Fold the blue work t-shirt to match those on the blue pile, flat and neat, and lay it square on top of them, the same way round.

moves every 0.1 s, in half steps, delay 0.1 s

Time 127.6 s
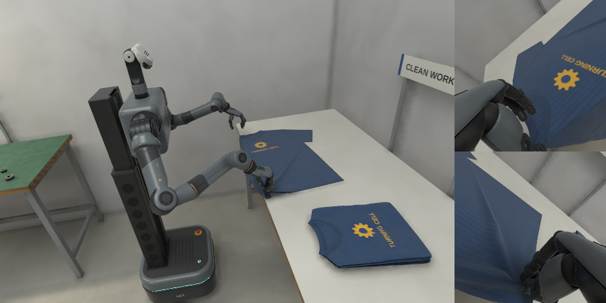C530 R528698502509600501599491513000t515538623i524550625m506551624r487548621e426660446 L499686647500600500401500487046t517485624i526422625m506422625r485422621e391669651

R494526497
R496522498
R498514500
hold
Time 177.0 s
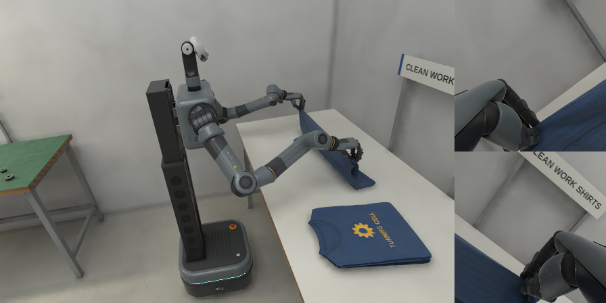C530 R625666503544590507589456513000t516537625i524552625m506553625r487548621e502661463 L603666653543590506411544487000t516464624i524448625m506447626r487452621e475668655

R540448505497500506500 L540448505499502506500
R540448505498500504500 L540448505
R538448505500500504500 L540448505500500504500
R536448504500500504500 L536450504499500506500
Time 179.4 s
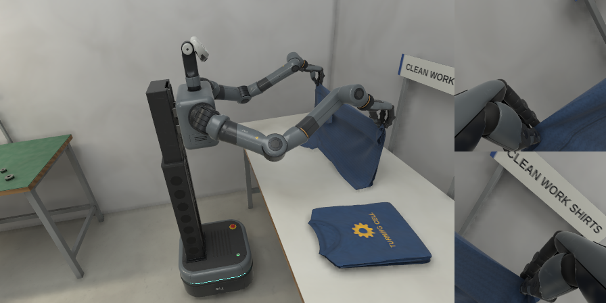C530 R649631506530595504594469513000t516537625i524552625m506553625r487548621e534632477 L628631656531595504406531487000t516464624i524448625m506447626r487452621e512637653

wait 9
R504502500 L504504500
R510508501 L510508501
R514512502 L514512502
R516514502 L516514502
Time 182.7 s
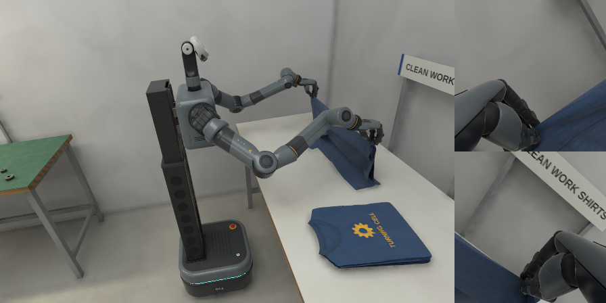C530 R641650505537593505592463513000t516537625i524552625m506553625r487548621e522646470 L620650656536593505408537487000t516464624i524448625m506447626r487452621e499653655

R470526496 L470526496500500496500
R470530496500500498500 L470530496500500496500e463522507
R472530497500500496500 L472530497
R472532497500500496500 L470532496500500498500
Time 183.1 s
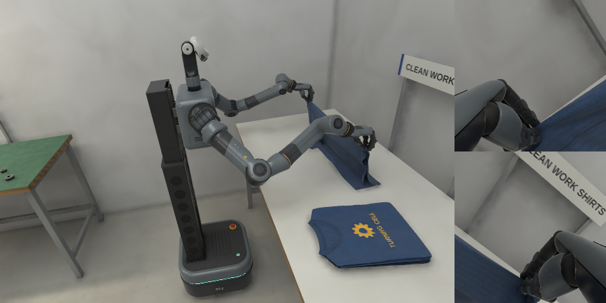C530 R635656504539592506591460513000t516537625i524552625m506553625r487548621e516652466 L614656655540592506409540487000t516464624i524448625m506447626r487452621e491659656

R472532497500500496500 L470532496500500496500
R470532496 L470532496500500496500
R468532496500500496500 L470532496500500496500
R468532494 L468534496500500496500
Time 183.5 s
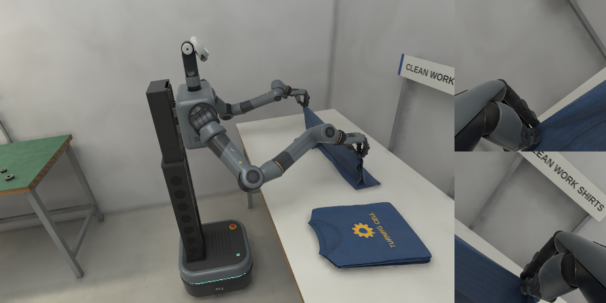C530 R629663503542591506590458513000t516537625i524552625m506553625r487548621e508657464 L607663654542590506410543487000t516464624i524448625m506447626r487452621e482664656

R470532494500500496500 L468532496
R470532496 L468532496500500498500
R468534496500500498500 L468532496500500496500
R468532496502500496500 L468534496500500496500
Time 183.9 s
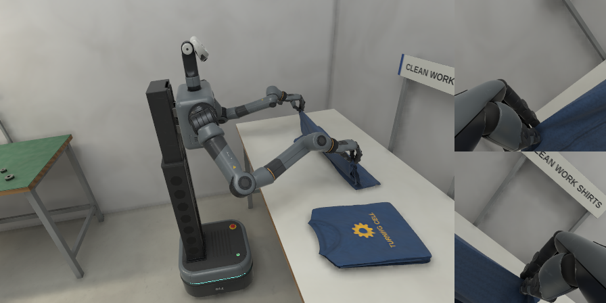C530 R622671502544589506588455513000t516537625i524552625m506553625r487548621e499662463 L601670653544589507412545487000t516464624i524448625m506447626r487452621e473668655

R470532496502500496500 L468532496
R470530496500500496500 L468532496500500498500
R470532494 L470532496500500496500
R470532496500500498500 L470530496500500496500
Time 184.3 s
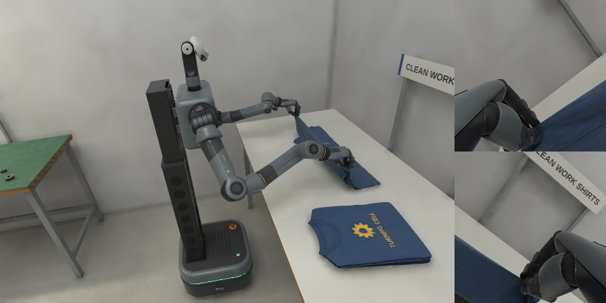C530 R616678502547588507587453512000t516537625i524552625m506553625r487548621e490667463 L594678652546588507413547487000t516464624i524448625m506447626r487452621e464672652

R470530496500498496500 L470530496500500496500
R470530494500500496500 L470532496
R470530496500500496500 L470532496500500498500
R472528497500500496500 L470530496500500496500
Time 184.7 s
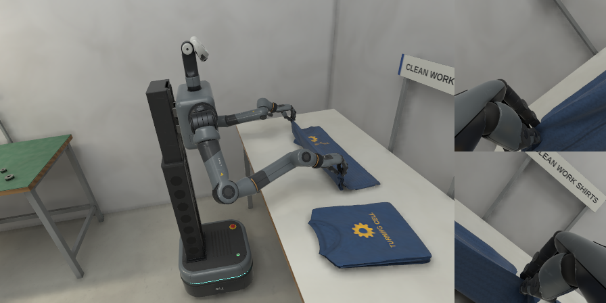C530 R609685501549587507586451513000t516537625i524552625m506553625r487548621e482670463 L587685651549587507414550488000t516464624i524448625m506447626r487452621e455675649

R472528497 L470528496500500496500
R472528497500500498500 L472528497
R474528497500500496500 L472528497500500498500
R474526497 L474526497
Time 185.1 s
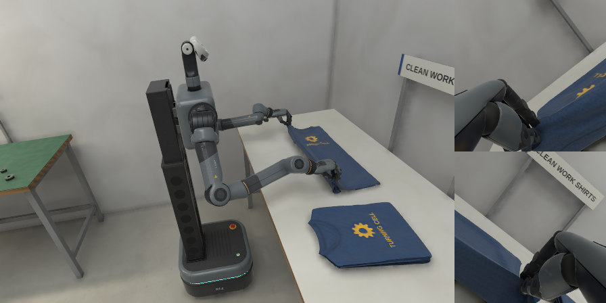C530 R603691500551586507585449513000t516537625i524552625m506553625r487548621e474673465 L581691650551586508415552488000t516464624i524448625m506447626r487452621e447677645

R474524495502500498500 L474524497500500498500
R474522495 L474522497500500498500
R474522497500500498500 L474522497500500498500
R476520497 L476520497
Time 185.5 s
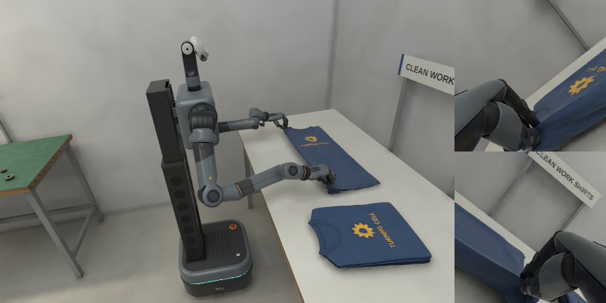C530 R597697499552585508584447512000t516537625i524552625m506553625r487548621e466674468 L575697650552585508416553488000t516464624i524448625m506447626r487452621e441678641

R478518497 L478520497
R478518497 L478520497
R480516498500500498500 L480516498500500498500
R482516498 L480514498
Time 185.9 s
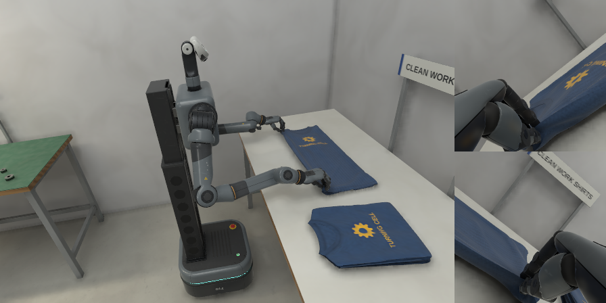C530 R592701499553584508584446512000t516537625i524552625m506553625r487548621e460675470 L570701649553584508416554488000t516464624i524448625m506447626r487452621e436678637

R482514498 L482514498
R484512498 L484512498
L490508499
R498502500
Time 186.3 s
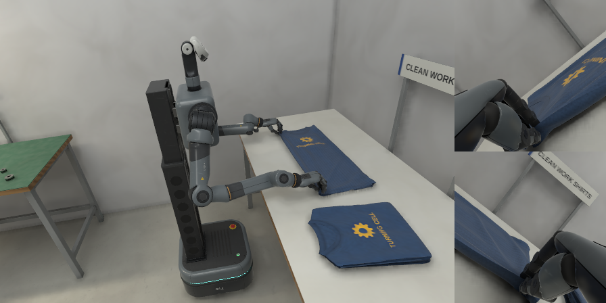C530 R588704498554584508583446512000t516537625i524552625m506553625r487548621e456676472 L566704648554584508417554488000t516464624i524448625m506447626r487452621e432678634

R500500500
hold
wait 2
R498498500t503524491 L500498498t503477492m500507496
R498496502t502513495i500497498m500501498r499508501 L498496498t502488495i500503498m500499498r499492501
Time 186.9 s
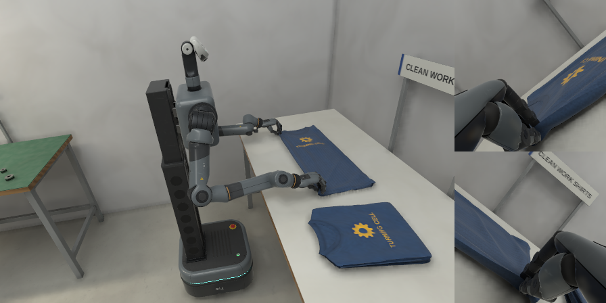C530 R588704498554584508583446512000t516537625i524552625m506553625r487548621e455676472 L566704648554584508417554488000t516464624i524448625m506447626r487452621e431678634

R498494502t501492499i502517502m500512500r498519502 L498494498t501508499i501485500m500488499r498480502
R498494502t501477499i503528500m500522500r497531501 L496494498t501522499i502475500m500477500r497470501
R496494501t501474499i503529499m500520500r498521499 L496494498t501526500i502477500m500480500r498479499
R494494499t500482499i502517496m500515499r499510498 L496494498t500518500i502484499m500485500
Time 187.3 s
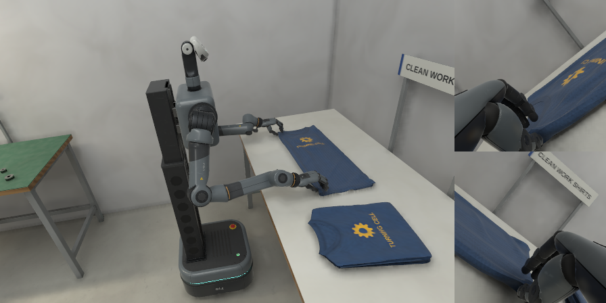C530 R587703499554584508583446512029t517524624i525570628m506569625r485572623e455676472 L565703648554584508417554488030t517476624i526430626m506430625r485428623e431678634

R494494499i501507498m500509499r499506498 L496494498t500507500m500492499r499493499
R494496499m500505500 L494494499
R492496499 L490496499
R488496499r500501500 L488496499t500499500r500499500
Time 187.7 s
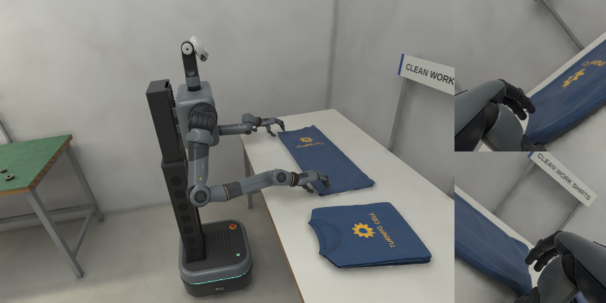C530 R586702498554584508583446512053t517512623i527581624m506581624r484581621e454675471 L564702647554584508417554488053t517488624i527419625m506419624r484419621e430677634

R486494498 L486494498
R484492498 L484492498
R480490498500500502500 L480490498500500502500
R478488497 L478486497
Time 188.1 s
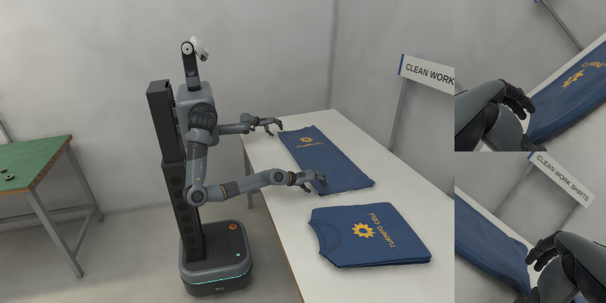C530 R583701498553584508583446512053t517512623i527581624m506581625r484581621e451674471 L561701647553584508417554488052t517487624i527419625m506419624r484419621e427676634

R478482497500500504500 L480482498500500504500
R480480498499500506500 L480480496499500506500e483486522
R482476502499500508500 L483476494499500508500
R479472503499500510500 L483472492499500510500
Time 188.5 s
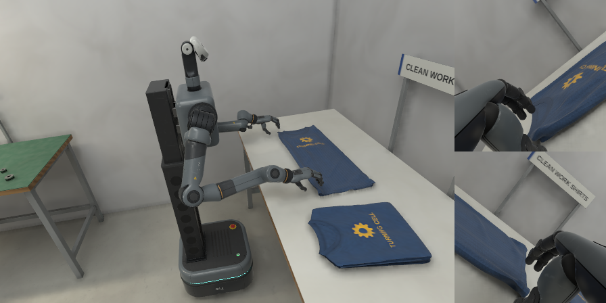C530 R578697498550586507585449513053t517512623i527581624m506581625r484581621e448672467 L556697646550586508415551488052t517487624i527419625m506419624r484419621e423674636

R479470503499500510500 L483470490497500510500
R481470506499500512500e508476465 L483470488499500510500
R481470510498500514500e512476465 L484470486499500512500
R482470512498500514500e514480471 L486470482498500514500
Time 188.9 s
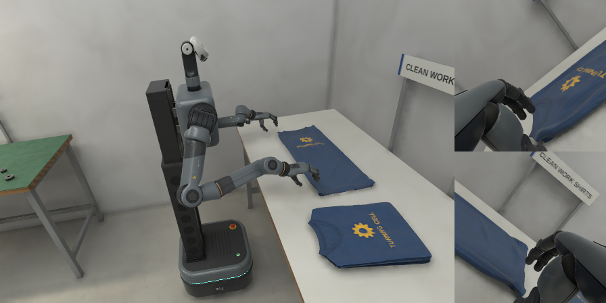C530 R573690499543590506589456513053t517512623i527581624m506581625r484581621e448667460 L552690644544590507411544487052t517487624i527419625m506419624r484419621e421671642

R482472516498500514500e517484476 L488470480498500514500
R482472518498500514500 L491472479498500514500
R484474518498500514500 L491474479498500514500
R486476518496500514500 L493476479498500514500
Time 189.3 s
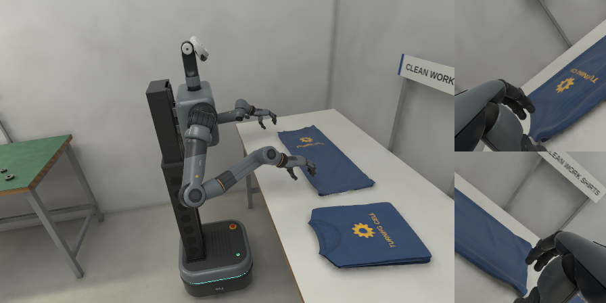C530 R569684503534594505593466513053t517512623i527581624m506581625r484581621e451663455 L549684639534594505407535486052t517487624i527419625m506419624r484419621e423669647

R490480519497498512500 L495480479496500514500
R492484517499498510500 L496482481497500510500
R495490509499500506500 L497490490499500506500
hold
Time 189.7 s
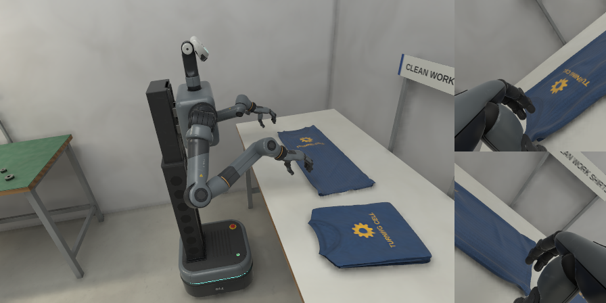C530 R566680506526597504595474514053t517512623i527581624m506581625r484581621e457662453 L548680635526596504405526486052t517487624i527419625m506419624r484419621e429670650

hold
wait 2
B500500497
B500500491
B500500484
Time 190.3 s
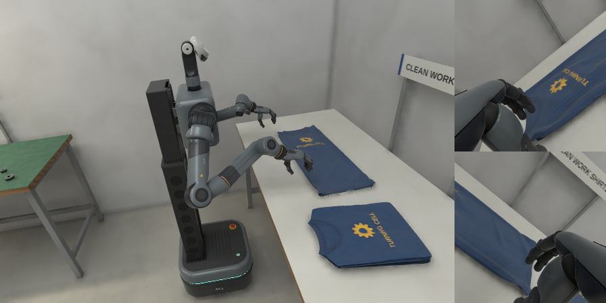C530 R566680506526597504596474514053t517512623i527581624m506581625r484581621e458662453 L548680635525597504404526486052t517487624i527419625m506419624r484419621e429670650

B500500478
R498500498 B500500472
L500500498 B500500467
B500500461
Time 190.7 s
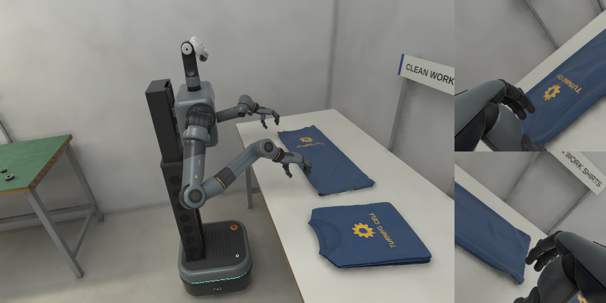C530 R563680498526597502596474508053t517512623i527581624m506581625r484581621e451662452 L552680628526597502404526492052t517487624i527419625m506419624r484419621e435670651

R500500498 B500500456
B500500451
B500500447
B500500442
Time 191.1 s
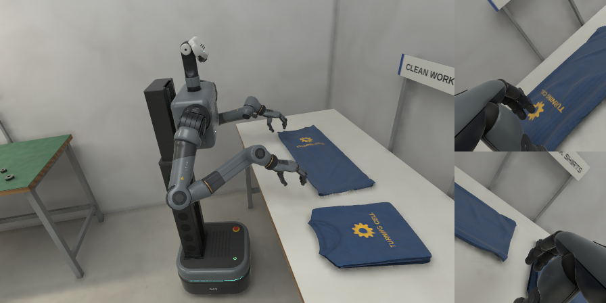C530 R554680483526597499596474495053t517512623i527581624m506581625r484581621e437662452 L561680613526597499403526505052t517487624i527419625m506419624r484419621e448670651

L500498498 B500500437
B500500433
L500500500500502500500 B500500430
L500500500 B500500427
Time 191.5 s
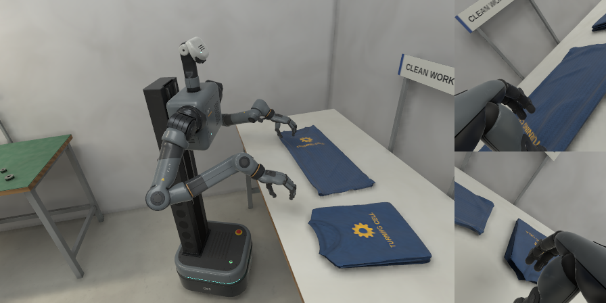C530 R538680463525597494594474477053t517512623i527581624m506581625r484581621e417662454 L569680589525597494406526523052t517487624i527419625m506419624r484419621e466670648

B500500423
B500500421
R497500499 B500500418
B500500417
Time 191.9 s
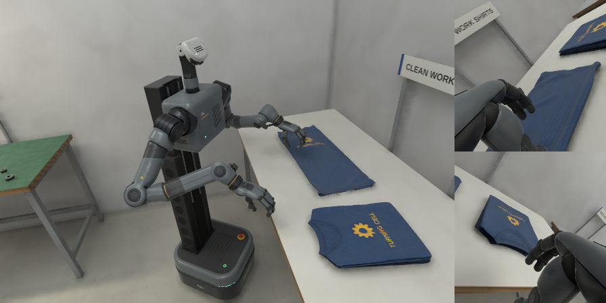C530 R514680444523597488586474456053t517512623i527581624m506581625r484581621e394662463 L573680559523597488414526544052t517487624i527419625m506419624r484419621e486670641

B500500415
B500500415
L500500500 B500500415
B500500415
